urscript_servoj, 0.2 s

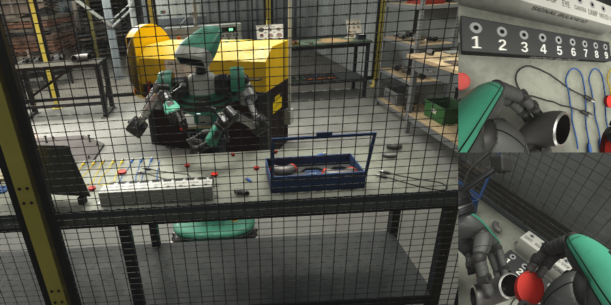R joints 54 30 -26 122 48 -90 38, 506 -65 230, 12 31 -94, 93 29 21, 35, tips 15 20 124, 24 70 125, 6 71 125, -10 42 56, -22 42 51. L joints 53 20 -29 92 74 -88 76, 515 -15 148, -45 -82 -36, -73 9 68, 34, tips 15 -23 124, 24 -71 126, 6 -72 126, -10 -43 56, -22 -42 51. Torso joints 241. Base. Camera 2193 182 809, -92 -2 -40, 0 100 -6
servoj([0.9501, 0.5210, -0.4537, 2.1238, 0.8296, -1.5741, 0.6585]) # right
rq_move(161) # right
set_thumb([0.015, 0.020, 0.124]) # right
set_index([0.024, 0.070, 0.125]) # right
set_middle([0.006, 0.071, 0.125]) # right
set_ring([-0.010, 0.042, 0.056]) # right
set_little([-0.022, 0.042, 0.051]) # right
servoj([0.9186, 0.3468, -0.5143, 1.5987, 1.2885, -1.5424, 1.3270]) # left
rq_move(165) # left
set_thumb([0.015, -0.023, 0.124]) # left
set_index([0.024, -0.071, 0.126]) # left
set_middle([0.006, -0.072, 0.126]) # left
set_ring([-0.010, -0.043, 0.056]) # left
set_little([-0.022, -0.042, 0.051]) # left
set_torso([0.241])
set_base([0.000, 0.000, 0.0000])

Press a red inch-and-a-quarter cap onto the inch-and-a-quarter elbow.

servoj([0.9336, 0.4977, -0.4868, 2.1172, 0.7901, -1.5328, 0.6619]) # right
rq_move(199) # right
set_thumb([0.016, 0.035, 0.121]) # right
set_index([0.023, 0.063, 0.124]) # right
set_middle([0.006, 0.064, 0.123]) # right
set_ring([-0.010, 0.042, 0.057]) # right
set_little([-0.021, 0.042, 0.051]) # right
servoj([0.9189, 0.3467, -0.5140, 1.6000, 1.2889, -1.5424, 1.3281]) # left
rq_move(205) # left
set_thumb([0.020, -0.061, 0.109]) # left
set_index([0.021, -0.050, 0.119]) # left
set_middle([0.006, -0.052, 0.118]) # left
set_base([0.000, 0.000, 0.0001])
